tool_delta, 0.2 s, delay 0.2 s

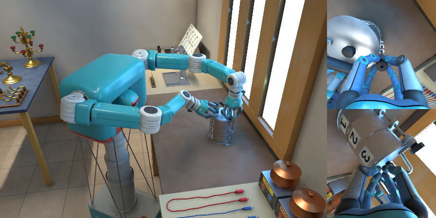R 252 804 1200, 83 53 16, 52 -85 12, 7, tips 0 -10 123, 10 0 123, 0 10 123, -10 0 124. L 328 799 1157, 0 100 0, 100 0 3, 22, tips 0 15 123, 14 0 123, 0 -20 124, -22 0 124. Base. Camera 1761, -1 54 84, 100 3 0

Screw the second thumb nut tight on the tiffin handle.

R500494503501500500516t500484505i500500500m500500500r500500500 L498501502499500519480t500478482i463500467m500542465r543500467 B500500500
